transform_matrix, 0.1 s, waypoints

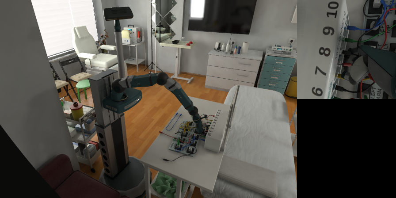R 700 314 899, 52 68 -52, -4 -59 -81, 2, tips 15 35 106, 26 58 108, 7 45 62. Base. Camera 1026 -962 1915, -51 71 -49, 82 57 -3
matrix: 0.852 -0.038 0.522 0.700 -0.441 -0.589 0.677 0.314 0.281 -0.807 -0.519 0.899; gripper: 0.002; thumb: 0.015 0.035 0.106; index: 0.026 0.058 0.108; middle: 0.007 0.045 0.062
base: 0.000 0.000 0.000

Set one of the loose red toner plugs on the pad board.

matrix: 0.842 0.008 0.539 0.699 -0.436 -0.578 0.690 0.313 0.317 -0.816 -0.483 0.899; gripper: 0.008; thumb: 0.016 0.029 0.106; index: 0.026 0.063 0.108; middle: 0.007 0.044 0.065
